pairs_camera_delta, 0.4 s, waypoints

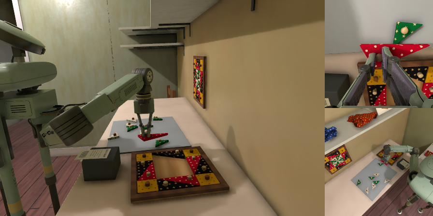R -73 105 947, 4 97 26, 100 -5 6, 11. Base. Camera 426, -4 -97 -25

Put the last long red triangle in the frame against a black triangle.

position x=+47 y=+25 z=-80 rotation rx=+0.3 ry=+15.4 rz=+4.0 grip=-4 | base forward=+0 left=+0 turn_left=+0.0
